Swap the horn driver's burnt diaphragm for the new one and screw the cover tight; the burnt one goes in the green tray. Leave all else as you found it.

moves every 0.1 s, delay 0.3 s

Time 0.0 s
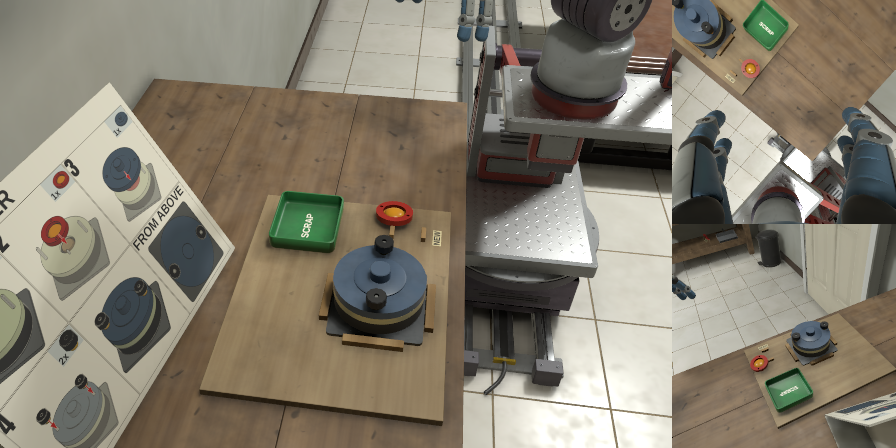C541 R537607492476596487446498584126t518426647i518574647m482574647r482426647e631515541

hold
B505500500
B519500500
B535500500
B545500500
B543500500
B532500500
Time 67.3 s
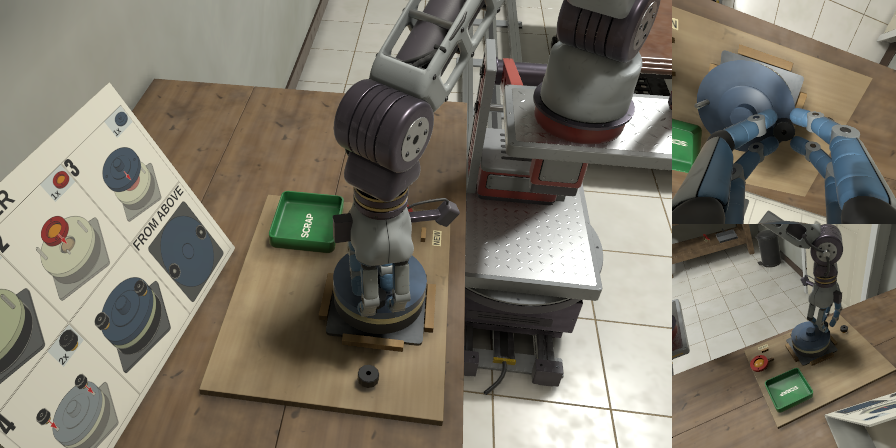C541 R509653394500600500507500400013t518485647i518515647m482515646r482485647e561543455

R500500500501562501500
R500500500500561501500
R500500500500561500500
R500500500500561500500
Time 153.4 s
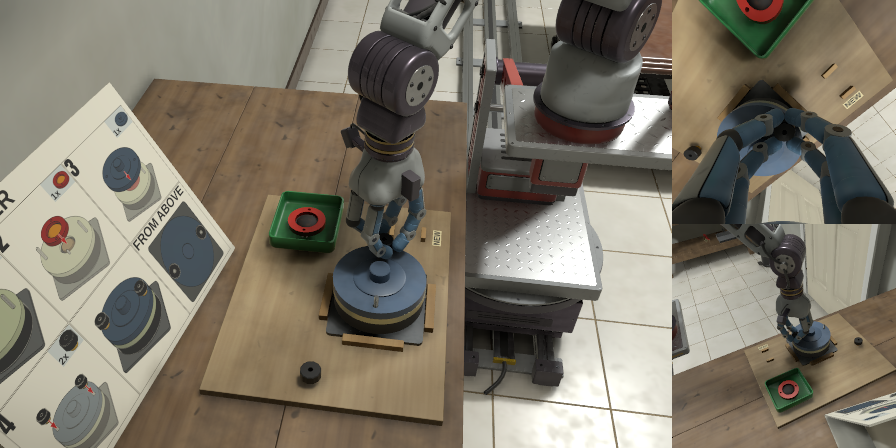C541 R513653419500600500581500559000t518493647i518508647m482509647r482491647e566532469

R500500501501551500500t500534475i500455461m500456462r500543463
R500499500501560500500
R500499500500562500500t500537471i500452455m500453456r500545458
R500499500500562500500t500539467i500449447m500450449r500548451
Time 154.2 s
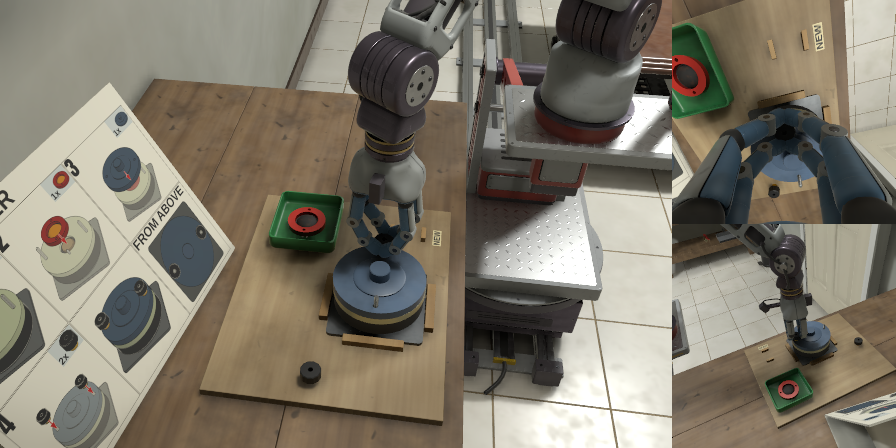C541 R513653419500600500588500453000t519496646i518505646m482506646r482497645e566532469

R500499500501562500500
R500499500500562500500
R500499500500562500500
R500499500500562500500
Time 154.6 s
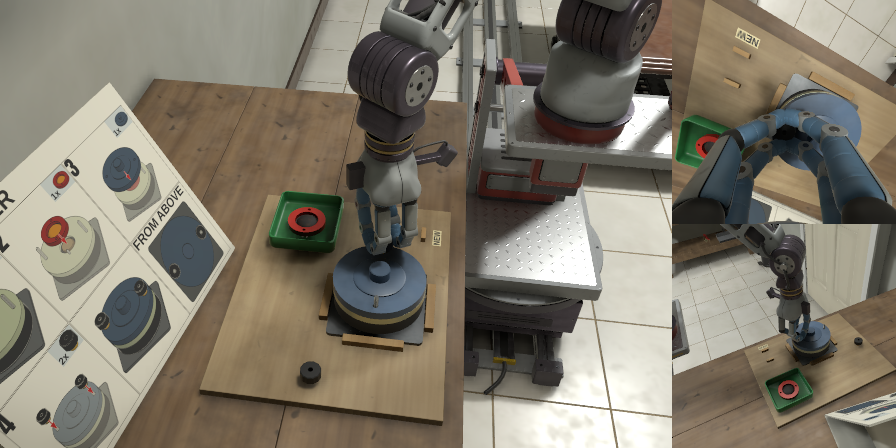C541 R513653419500600500521500402000t518497645i518505646m482506646r482497644e566532469

R499499500501561500500
R499499500501561500500
R500500500500562501500
R500499500500562501500t500541464r500549446
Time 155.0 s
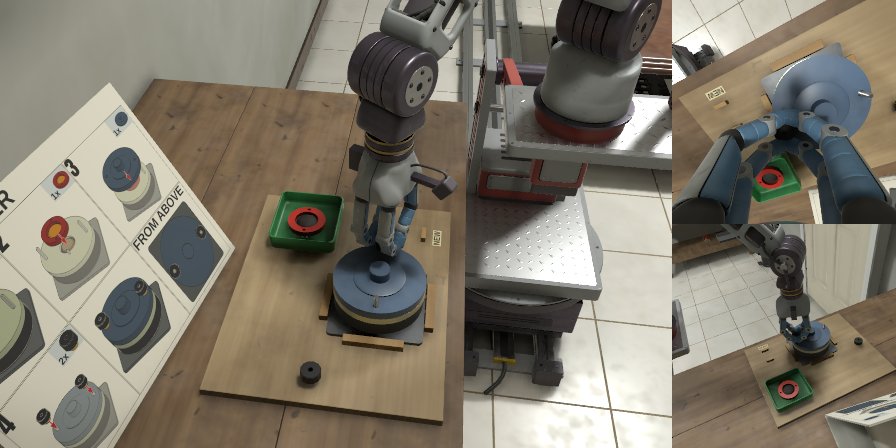C541 R513653419500600500438500421000t518497645i518505646m482506646r482497644e566532469

R500499500500562500500
R499500500500562500500
R500499501501562500500
R500500501501562500500
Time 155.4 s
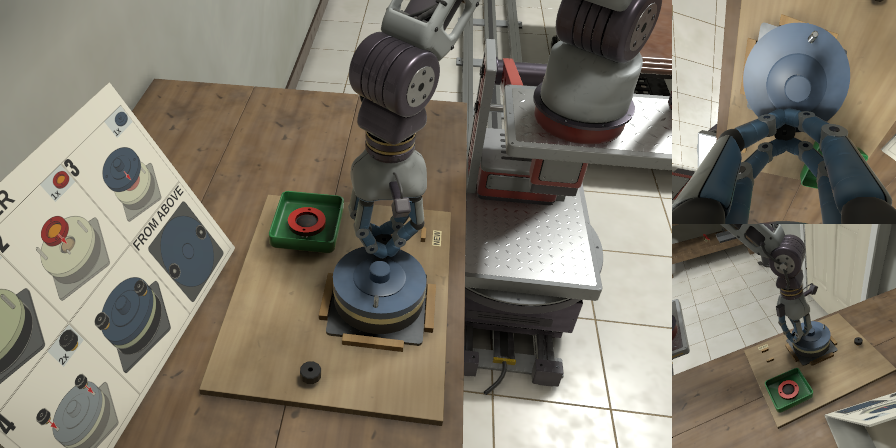C541 R513653419500600500400500496000t519497645i518505646m482506646r482497644e566532469

R500500500500562500500
R500500500500561500500
R500500500501561500500
R500500500501562500500
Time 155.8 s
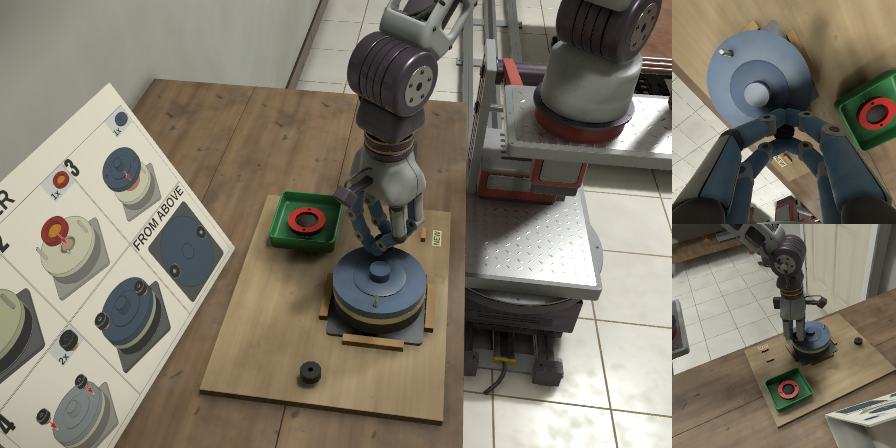C541 R513653419500600500433500574000t519497645i518505646m482506646r482497644e566532469

R500500500501559500500
R500500500500546500500
R500500500500530500500
R500500500500515501500
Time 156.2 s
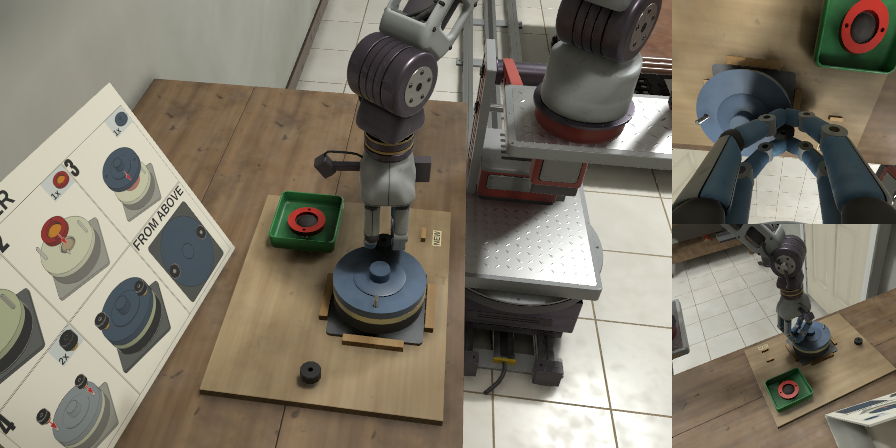C541 R513653419500600500514500599000t519497645i518505646m482506646r482497644e566532469

hold
R500499500500501500500
hold
hold
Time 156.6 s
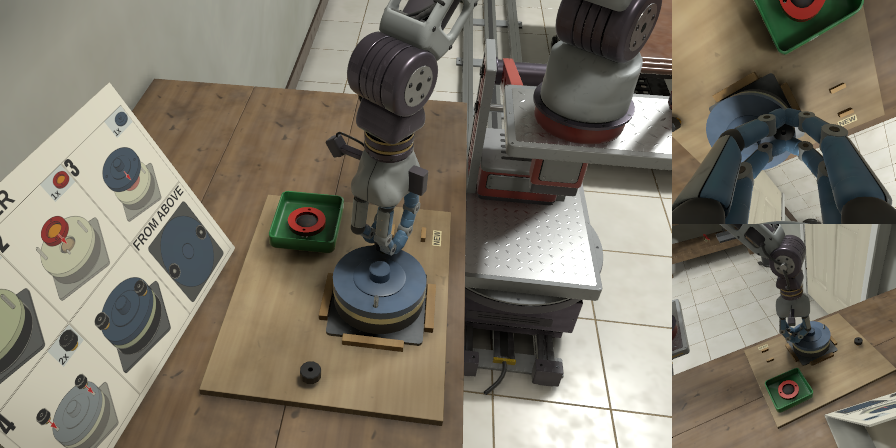C541 R513653419500600500558500581000t519497645i518505646m482506646r482497644e566532469

R499500500
hold
hold
R499499500
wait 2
Rt499540465i500447442m500448444r500548448
R499500500500498500500t499531476i500455460m500456461r500540464
R499500500500492500500t500509494i500481488m500482489r500514491
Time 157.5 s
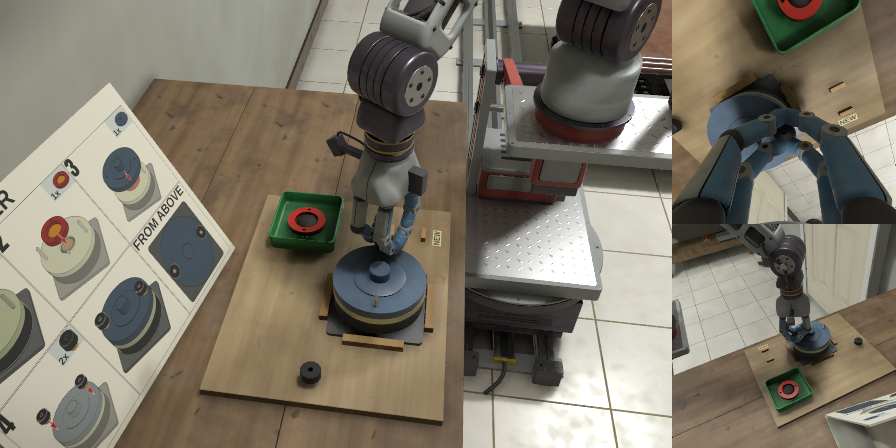C541 R513653419500600500559500581000t519497645i518505646m482506646r482498644e566532469

R499499500500483500500t500491501i500506500m500506500r500491502
R499499500500465500500t500489502i500509501m500509501r500489502
R499500500500449500500i500509501m500508501r500490502
R500501500499440500500t500495501r500492502
R500500500499439500500r500496501
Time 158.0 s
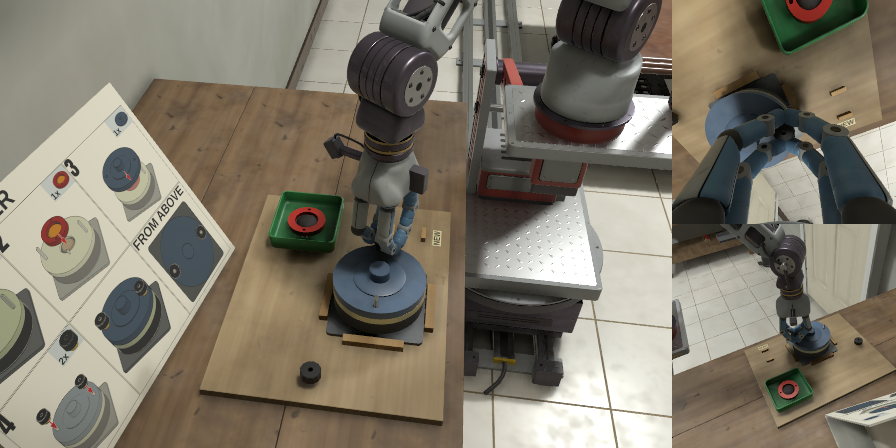C541 R513653419500600500549500587000t519494645i518506646m482507646r482495645e566532469

R500500500500439500500r500499500
R500500500500439500500
R500500500500439500500
R500500500499439500500
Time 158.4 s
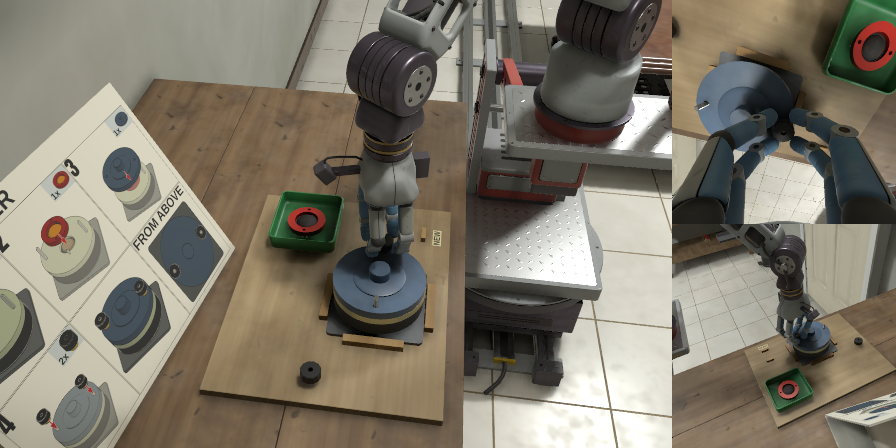C541 R513653419500600500474500597013t519485647i518514647m482514647r482485647e566532469

R500500500499439499500
R500500500500439499500
R500500500500438500500
R500500500499438500500
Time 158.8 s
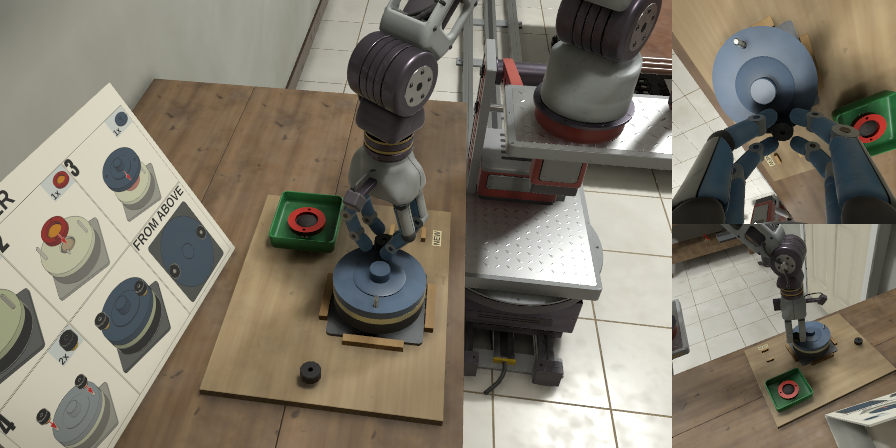C541 R513653419500600500410500543013t519485647i518514647m482515647r482485647e566532469

R500500500499439500500
R500500500500439500500
R500500500500439500500
R500500500500439500500
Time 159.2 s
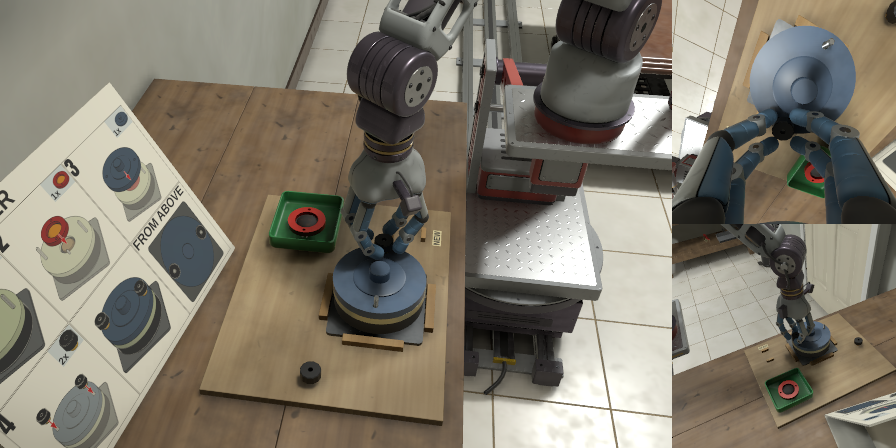C541 R513653419500600500409500458013t519485647i518515647m482515647r482485647e566532469

R500500500500439500500
R500500500500439500500
R500500500500439499500
R500500500500439499500
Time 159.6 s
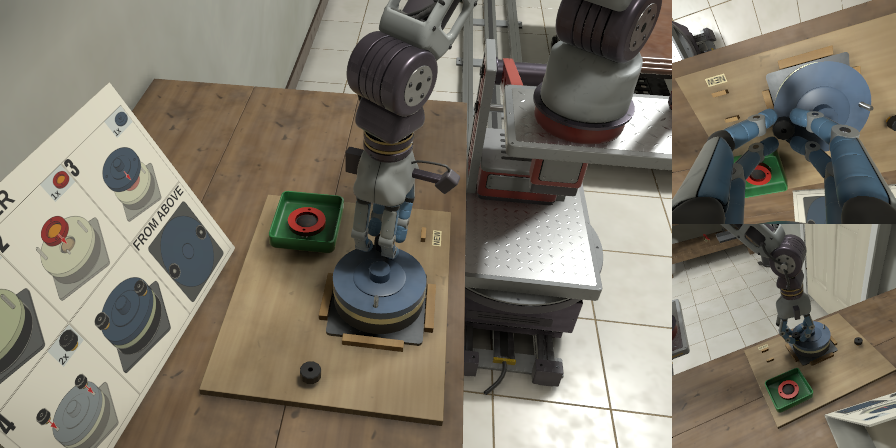C541 R513653419500600500473500404013t519485647i518515647m482515647r482485647e566532469

R500500500499438500500
R500500500499438500500
R500500500500439500500
R500500500500439500500
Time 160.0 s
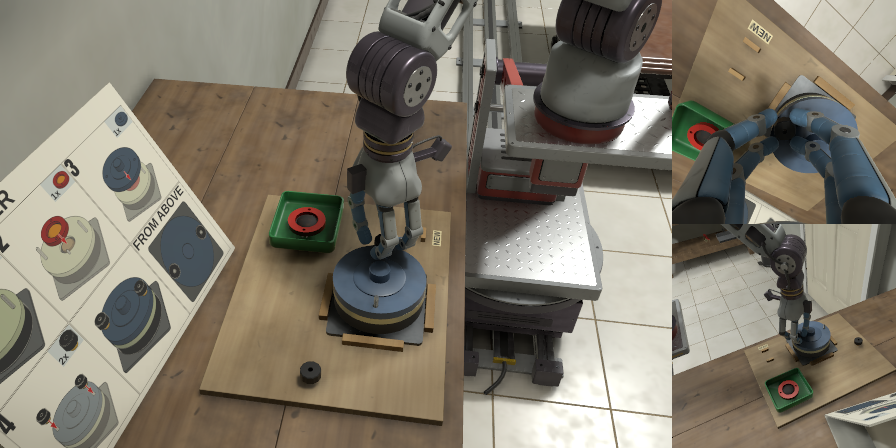C541 R513653419500600500556500417013t519485647i518515647m482515647r482485647e565532469

R500500500500439500500
R500500500499441500500
R500500500500454500500
R500500500500470500500
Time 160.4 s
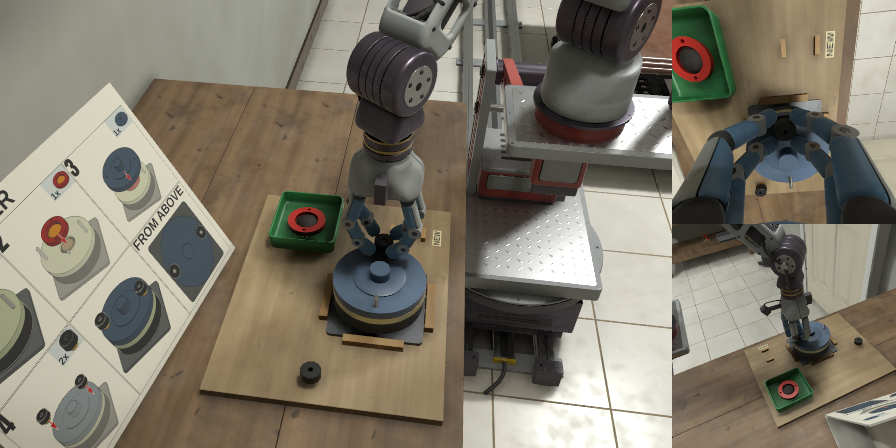C541 R513653419500600500599500489013t519485647i518515647m482515647r482485647e566532469

R500500500500486500500
hold
hold
R500500500500500500500
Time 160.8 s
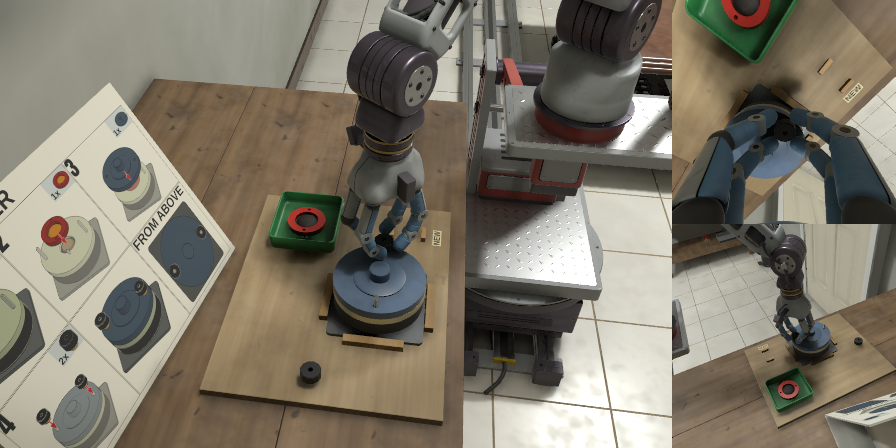C541 R513653419500600500585500552013t519485647i518515647m482515647r482485647e566532469

hold
Rt500502500i500498500m500498500r500502500
Rt500505500i500495500m500495500r500505500
R501501500t500505500
Rt500505500i500495500m500495500r500505500
Rt500505500i500495500m500495500r500505500
Rt500505500i500495500m500495500r500505500
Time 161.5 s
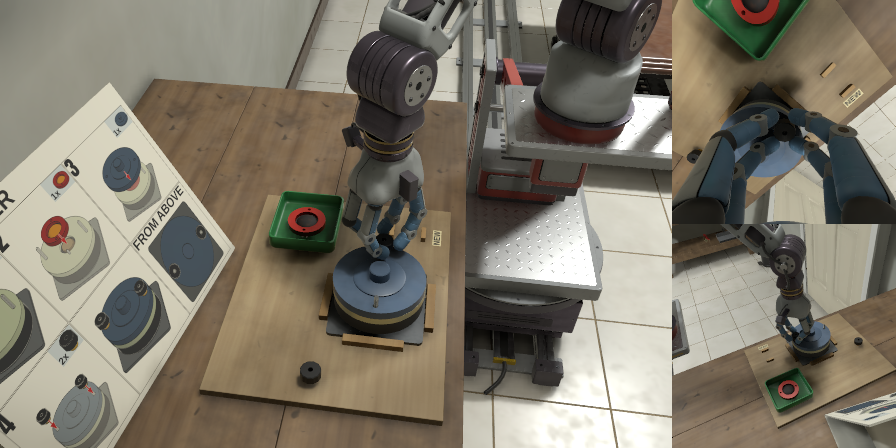C541 R513653419500600500583500556007t519488647i518512647m482512647r482488647e566532469

R500500499500502500500t500501499i500499499m500498499r500501499
R500500500500508500500t500513494i500482491m500481491r500519491
R500500500500517500500t500528482i500461472m500461472r500539472
R500500500500535500500t500533476i500455463m500456463r500544463
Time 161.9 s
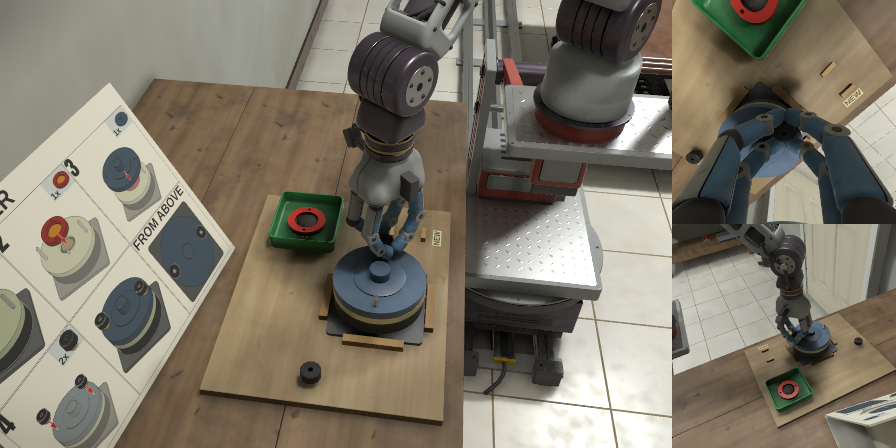C541 R513653419500600500583500555000t519494647i518508647m482508647r482492647e566532469

R500500500500551500500t500526482i500463472m500464472r500536472
R500500500500559500500t499530478i500459466m500459466r500541466
R500499500501561500500t499534474i500455459m500456459r500545459
R500500500501561500500t499537469i500452452m500453452r500547452
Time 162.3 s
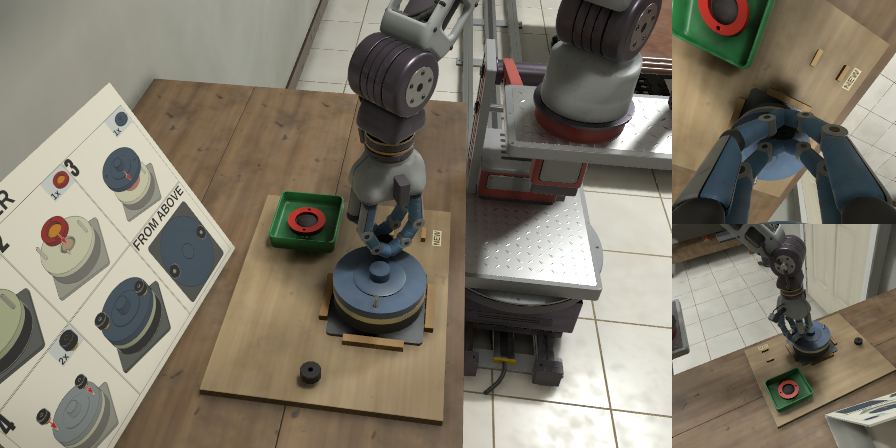C541 R513653419500600500597500523000t519497645i518503645m482503645r482497645e566532469

R500500500500561500500t499539464i500450445m500450445r500550445
R500499500500561500500
R500499500500562500500
R500500500501562500500
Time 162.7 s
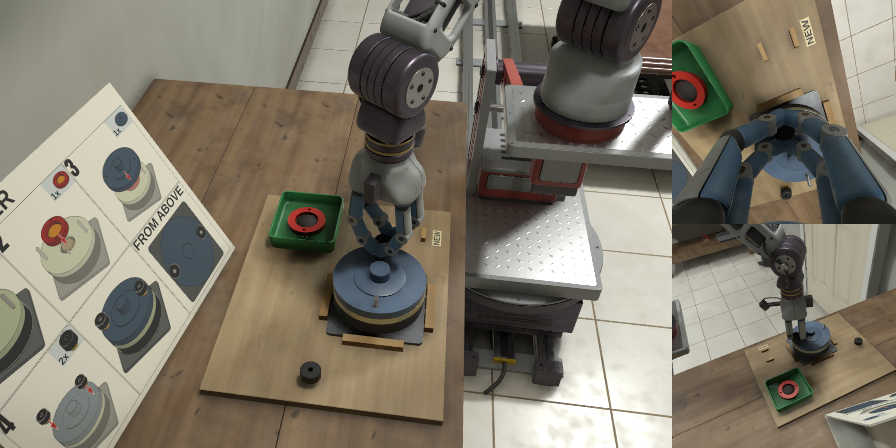C541 R513653419500600500581500441000t519497645i518503644m482503645r482497645e566532469

R500500500501561500500
R500500500500561500500
R500500500500561500500
R500499501500561500500i500451447
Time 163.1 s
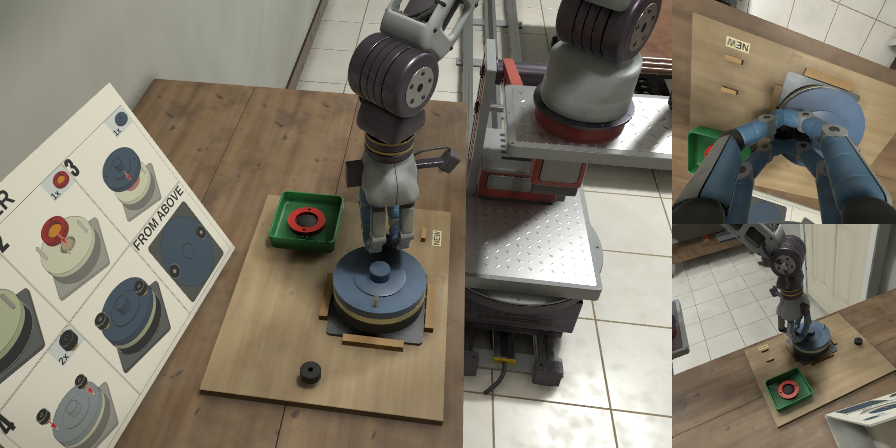C541 R513653419500600500507500400000t519497645i518503644m482503644r482497644e566532469

R500500501500561500500
R500500500500562500500
R500500500501562500500
R500500500501561500500
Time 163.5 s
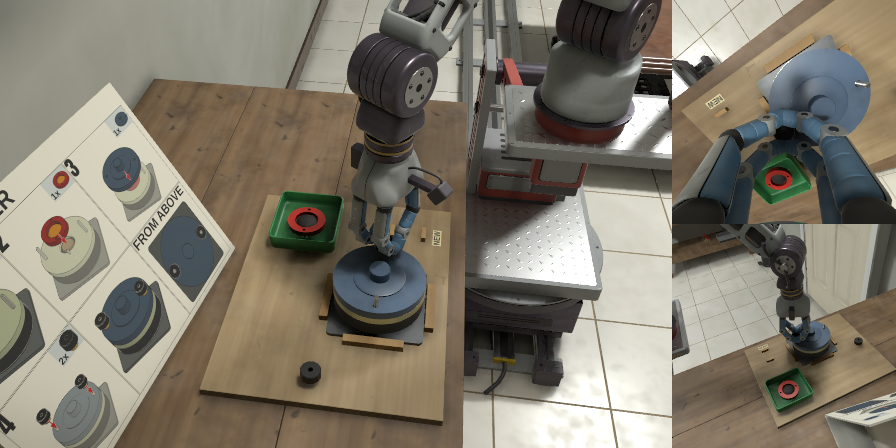C541 R513653419500600500429500429000t519496645i518502644m482504645r482497644e566532469

R500500500500561500500
R500500500500561500500
R500500500501561500500m500449444
R500500500501561500500
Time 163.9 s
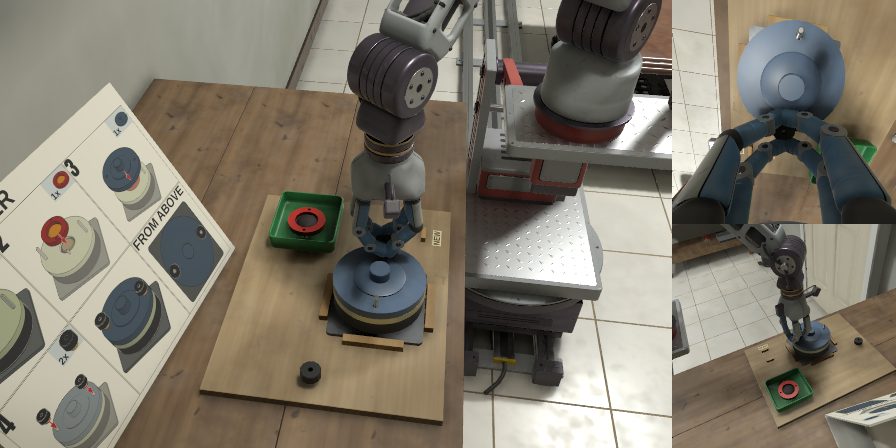C541 R513653419500600500400500509000t519495645i518502644m482504645r482497644e566532469

R500500500500562501500
R500500500500562501500t500542463
R500500500501561500500
R500500500501561500500
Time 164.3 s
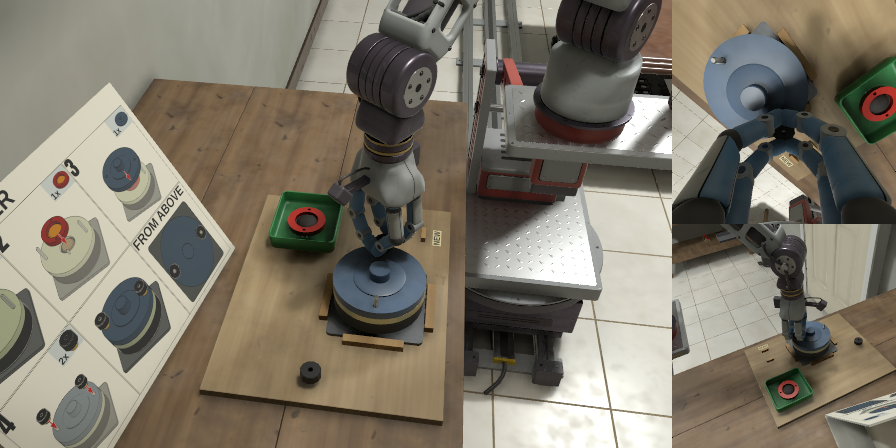C541 R513653419500600500442500581000t519495646i518502643m482505645r482497644e565532469

R500500500500559500500
R500500500500546500500
R500500500500530500500
R500500500500515500500t499542465i500453451m500449447r500548449
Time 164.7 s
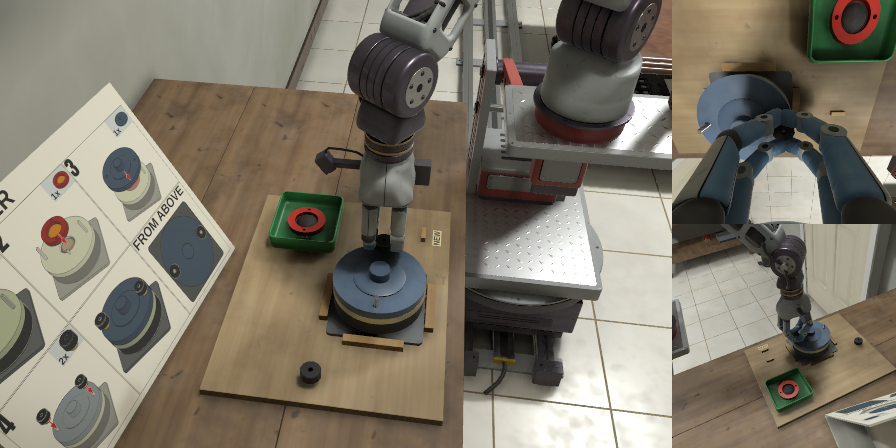C541 R513653419500600500525500597000t519494646i518502643m482506645r482497644e566532469

Rt499538472i500457461m500452457r500544459
Rt499534477i500461468m500457465r500540467
hold
Rr500540466
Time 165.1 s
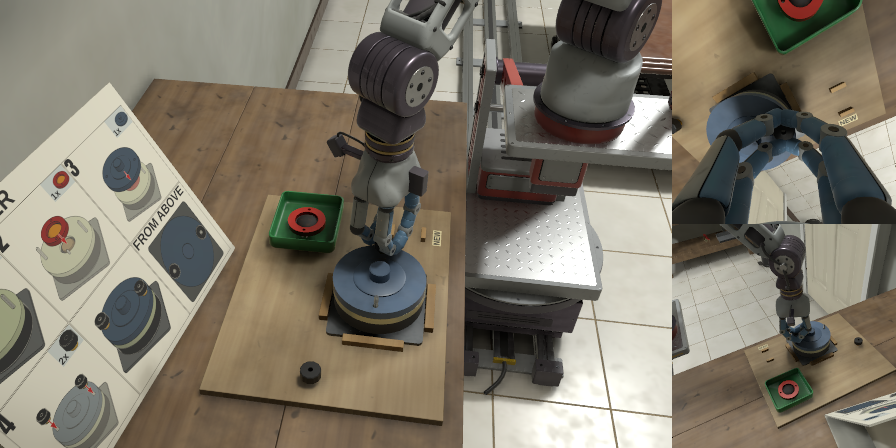C541 R513653419500600500559500581000t519494646i518502643m482506645r482497644e566532469

Rt500534476
R500501500
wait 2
Ri500462468m500457465r500540466
R500501500501499500500t499525484i500471480m500466477r500531478
R500501500500492500500t499507495i500493496m500489493r500509494
R500501500500482500500t499494500i500511502m500507500r500491501
R500500500500465500500t500491501i500514504m500509501r500489502
R500500499500449500500
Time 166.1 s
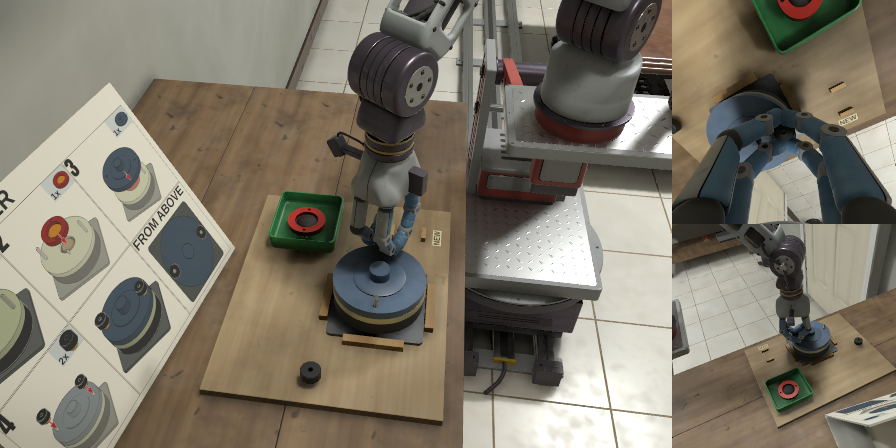C541 R513653419500600500558500581000t519493646i518502644m482506646r482497645e566532469

R500500500499441500500i500509502r500492502
R500500500499439500500i500503500r500497500
R500500500500439500500
R500500500500439500500r500501500
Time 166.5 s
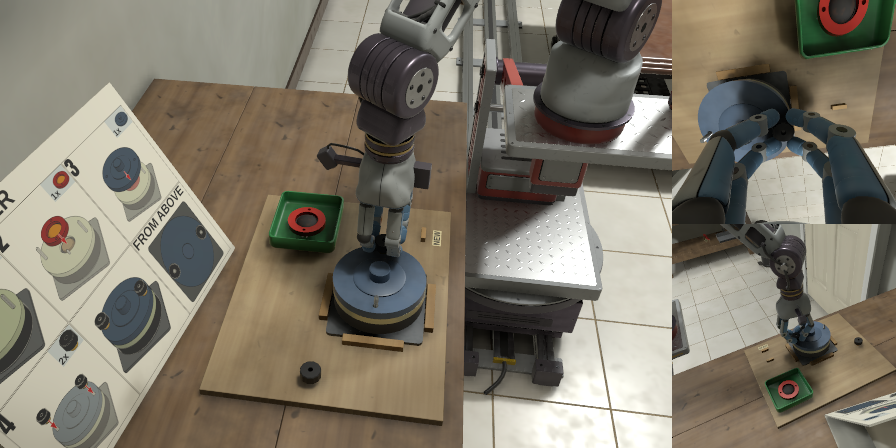C541 R513653419500600500516500599010t519487646i518512646m482512646r482488646e566532469

R500500500500439500500
R500499500499439500500
R501500500499439499500
R500500500500439499500
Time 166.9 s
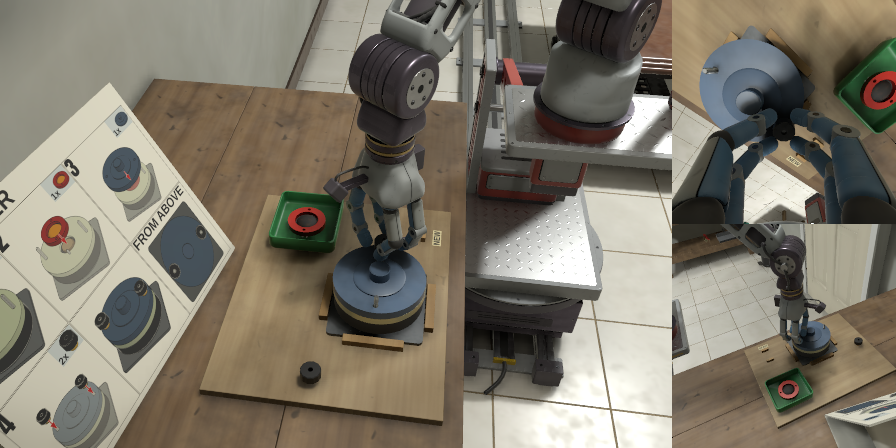C541 R513653419500600500436500577014t519485647i518515646m482514647r482485647e566532469

R500500500500439500500
R500500500499438500500
R500500500499438500500
R500500500500439500500
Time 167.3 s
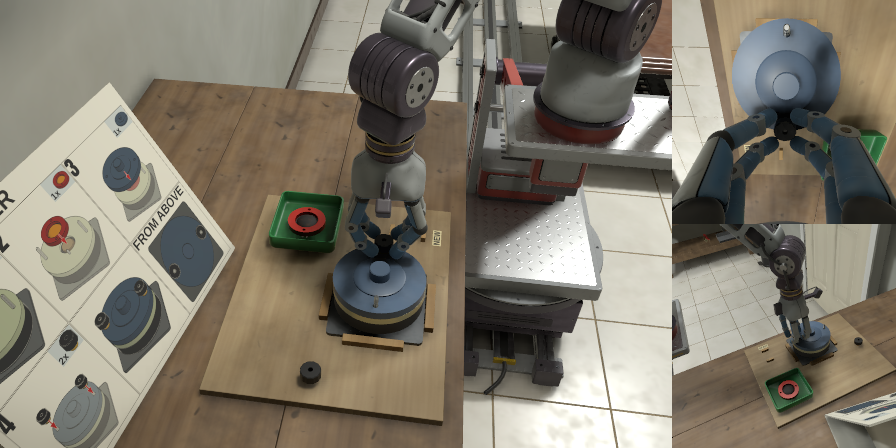C541 R513653419500600500400500501014t519485647i518515646m482514647r482486647e566532469

R500500500500439500500
R500500500500439500500
R500500500500439500500
R500500500500439500500
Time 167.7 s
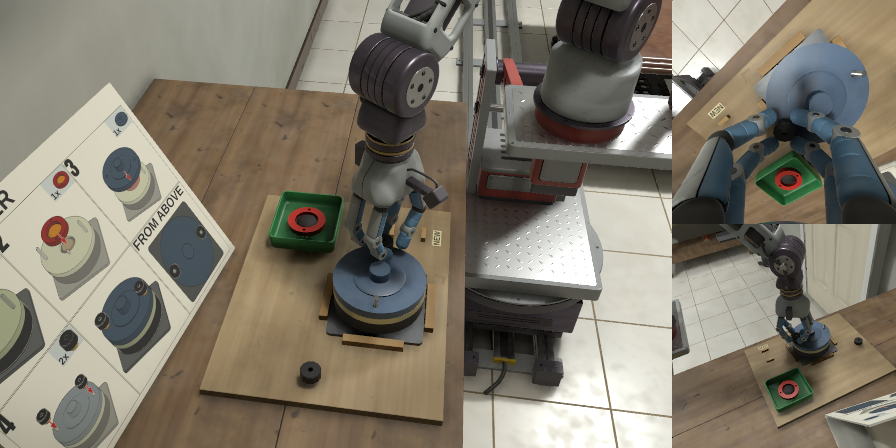C541 R513653419500600500435500424014t519485647i518515646m482514647r482486647e566532469

R500500500500439499500
R500500500500439499500
R500500500499439500500
R500500500499439500500
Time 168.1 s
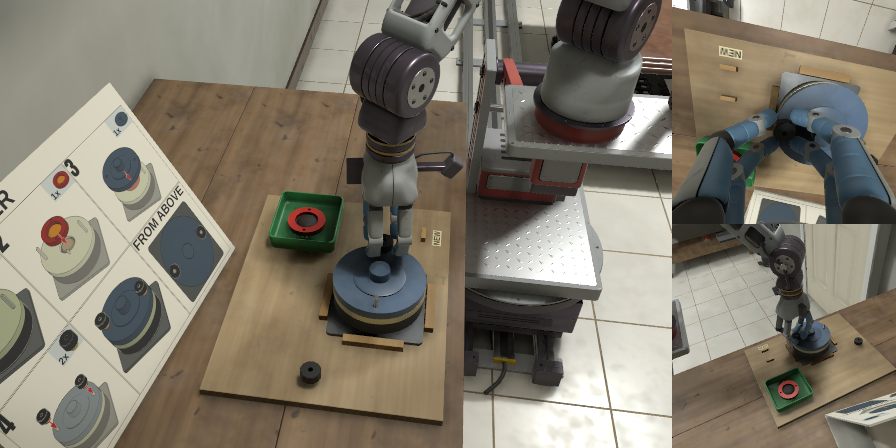C541 R513653419500600500516500401014t519485647i518515646m482514647r482486647e566532469

R500500500500438500500
R500500500500438500500
R500500500500439500500
R500500500499442500500
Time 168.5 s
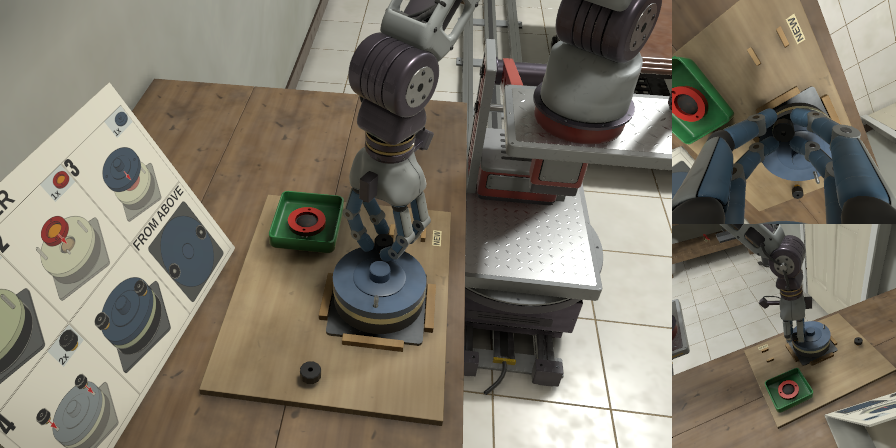C541 R513653419500600500585500448014t519485647i518515646m482514647r482486647e566532469

R500500500499454500500
R500500500500470500500
R500500500500485500500
hold
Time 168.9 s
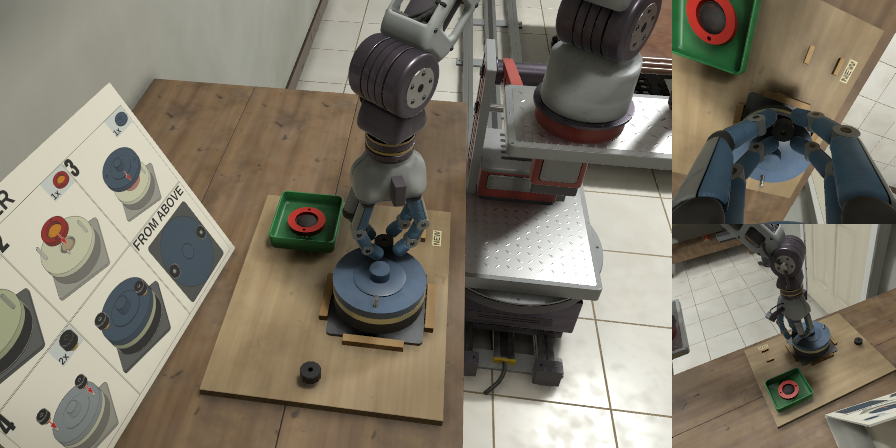C541 R513653419500600500595500531014t519485647i518515646m482514647r482486647e566532469

hold
hold
Rt500502500i500499500m500498500r500502500
R499500500t500505500i500496500m500495500r500506500
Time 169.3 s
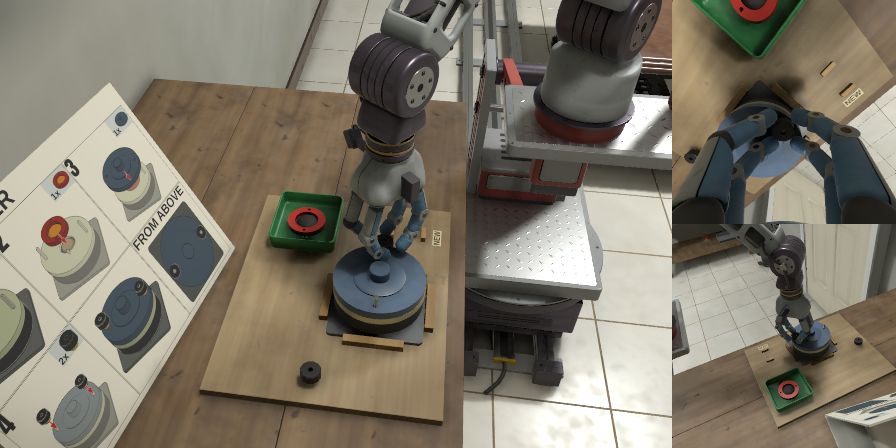C541 R513653419500600500583500556014t519485647i518515646m482514647r482486647e566532469

Rt500505500
Rt500505500i500495500m500495500r500506500
R500500500500501500500t500505500i500495500m500495500r500506500
R500500500500502500500t500505500i500495500m500495500
R500499500500508500500t500504500i500495500m500495500r500502499
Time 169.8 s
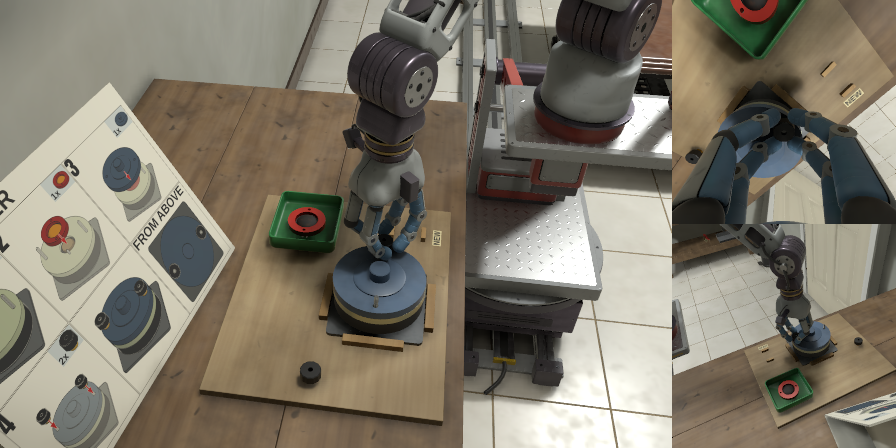C541 R513653419500600500583500556006t519490647i518512646m482510647r482490647e566532469

R500500500500517500500t500501499i500499499m500498499r500503498
R500500500501535500500t500514492i500480489m500478488r500523487
R500500500501550500500t500524485i500467478m500466477r500535477
R500500500500559500500t500525485i500466477m500464475r500536475
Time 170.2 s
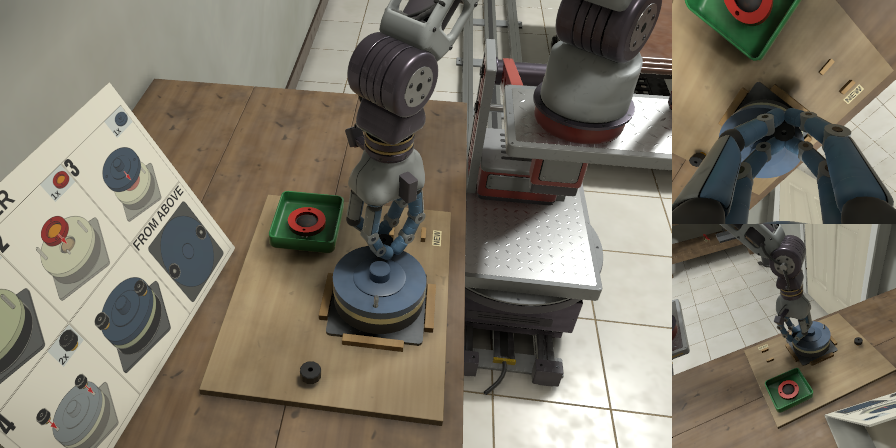C541 R513653419500600500587500549000t519494647i518508647m482507648r482493647e566532469

R500500500500561500500t500529481i500462472m500459469r500540469
R500500500501562500500t499532477i500458465m500455462r500544462
R500500500501561500500t499535472i500454458m500452455r500548455
R500500500500561500500t499538468i500451451m500450448r500548450
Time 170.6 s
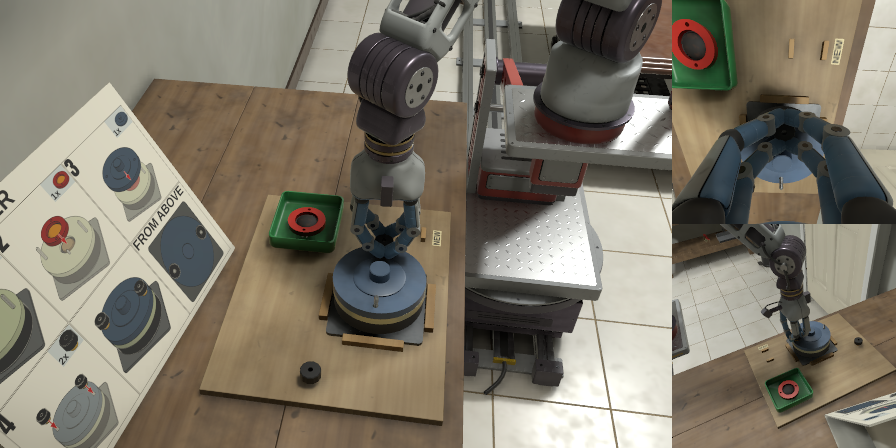C541 R513653419500600500598500481000t519496646i518505645m482506646r482496646e566532469

R500500500500561500500t500541463i500449444m500448441r500550443
R500500500500562500500
R500500500501562500500i500449445
R500499500501561500500t499540464
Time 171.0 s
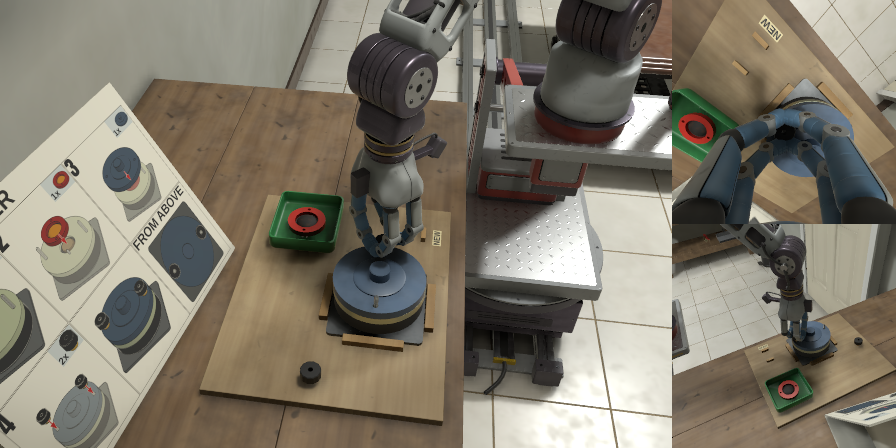C541 R513653419500600500549500413000t519497645i518505645m482505646r482498645e565532469

R500500500501561500500
R500500500500562500500
R500500500500562501500
R499500500500561501500
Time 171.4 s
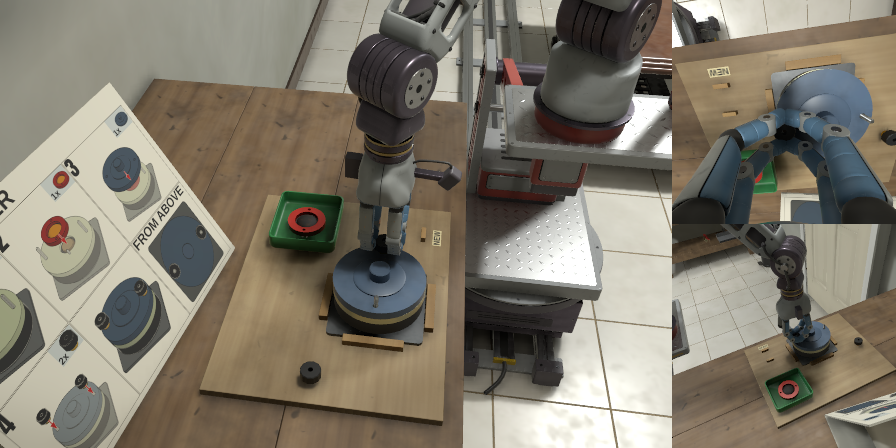C541 R513653419500600500465500406000t519497645i518505645m482506646r482498645e565532469

R499500500500561500500
R500500500500561500500
R500500500501561500500
R500500500501562500500
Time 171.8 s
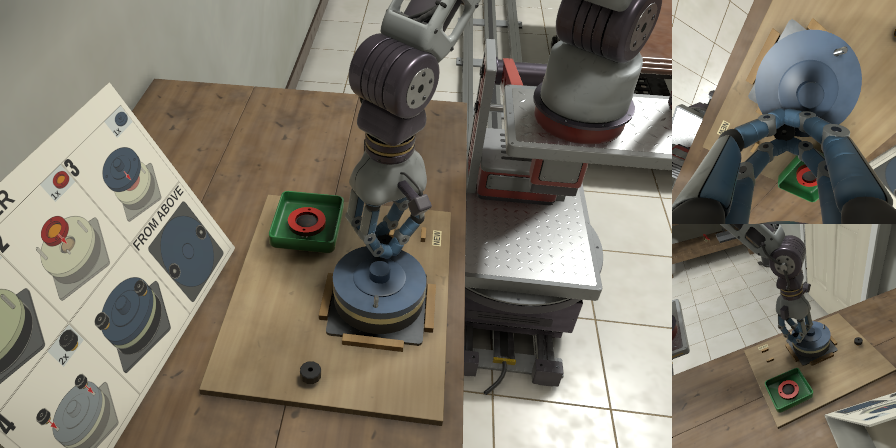C541 R513653419500600500406500466000t519497645i518505645m482506646r482498645e566532469

R500500500500562500500
R500500500500561500500
R500500500500561500500
R500500500501562500500
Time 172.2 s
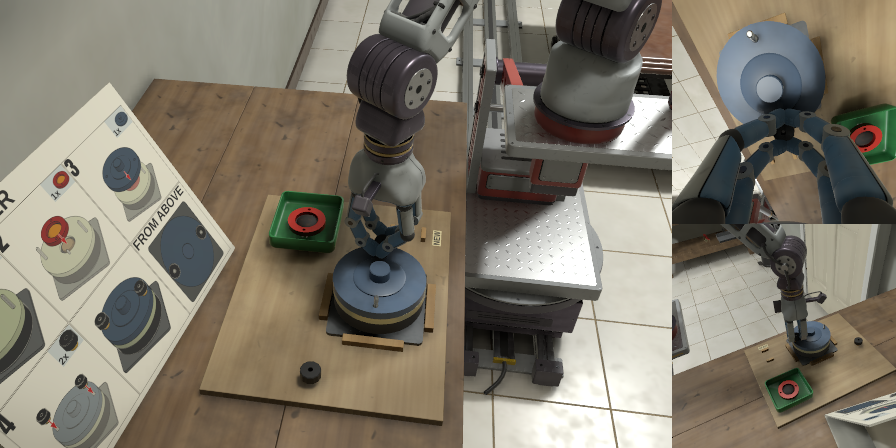C541 R513653419500600500414500550000t519497645i518505645m482506646r482498645e565532469

R500500500501562501500
R500500500501561501500
R500500500500558500500
R500500500500546500500
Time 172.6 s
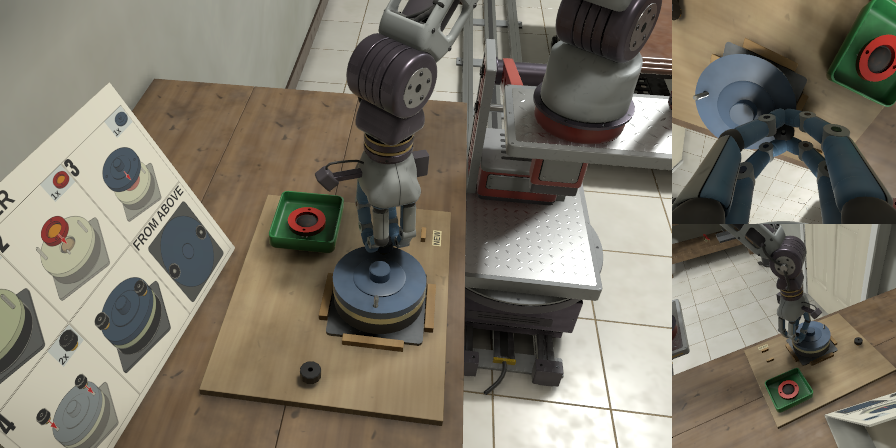C541 R513653419500600500483500599000t519497645i518505645m482506646r482498645e565532469

R499500500500530500500
R499500500500515500500
Rt499538467i500450448m500447444r500549447
hold
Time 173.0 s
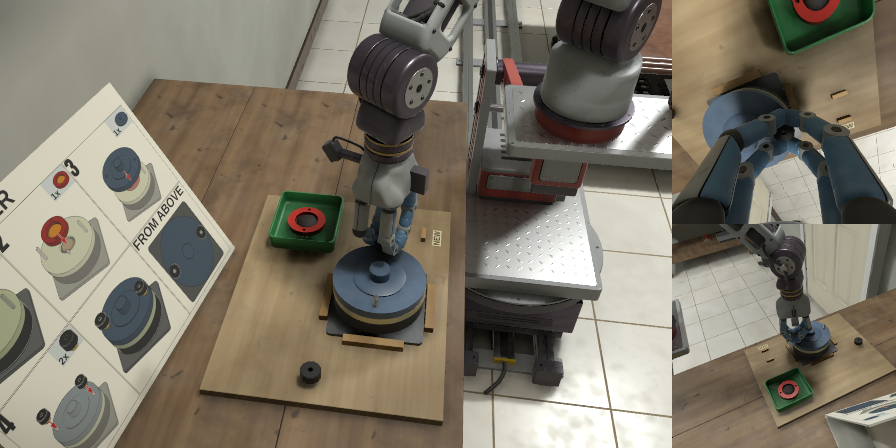C541 R513653419500600500553500585000t519497645i518505645m482506646r482498645e565532469

Rt500540465i500449445m500446441r500550444
Rt500539465i500449446m500446442r500550445
Rt500530477i500457463m500454460r500541463
R500500500500498500500t499508494i500482490m500480488r500515490
R500500500500492500500t499491501i500506501m500505499r500490501
R499500500500482500500t500489502i500509502m500508500r500488502
R499500500500464500500r500489502
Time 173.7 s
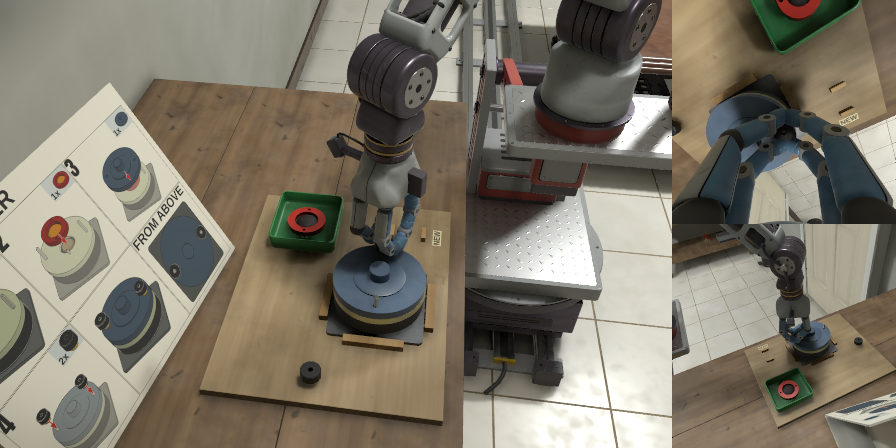C541 R513653419500600500560500580000t519497645i518506645m482506646r482498645e565532469

R500500500500449500500r500492502
R500500500500441500500t500499500
R500500500499439500500
R500500500499438500500i500501500
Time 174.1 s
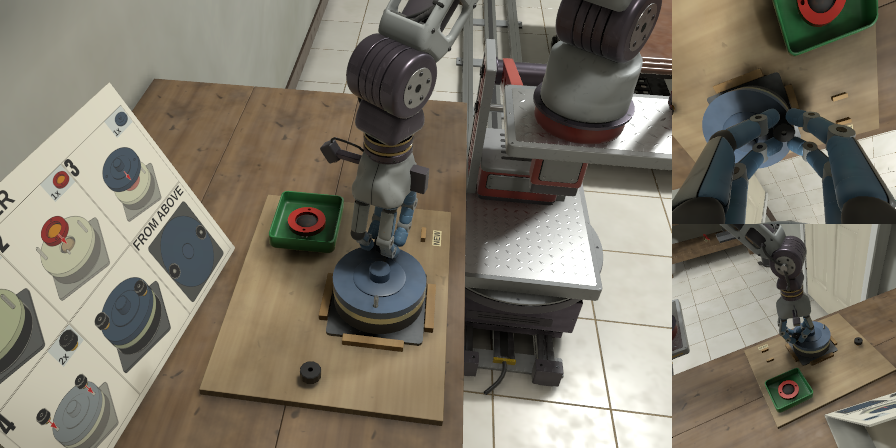C541 R513653419500600500537500593009t519487647i518512646m482512646r482489646e565532469

R500500500499438500500
R500500500500439500500
R500500500500439500500
R500500500500439500500
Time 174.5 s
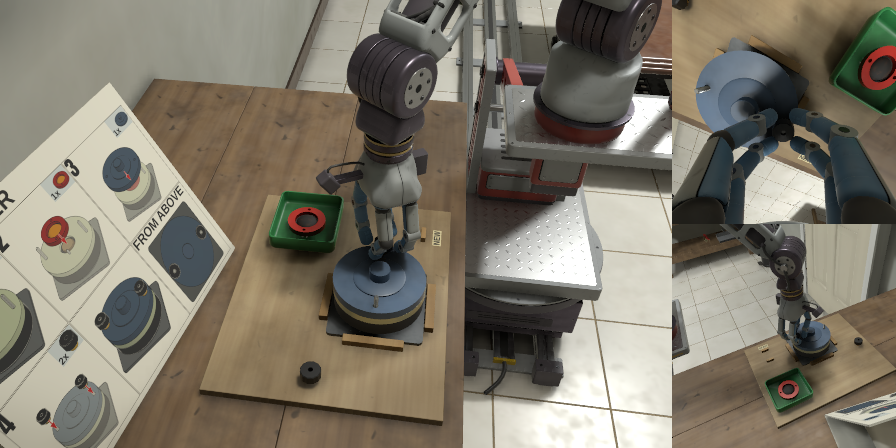C541 R513653419500600500454500589012t519486647i518514647m482514646r482485647e565532469

R500500500500439499500
R500500500500439499500
R500500500499438500500
R500500500499438500500
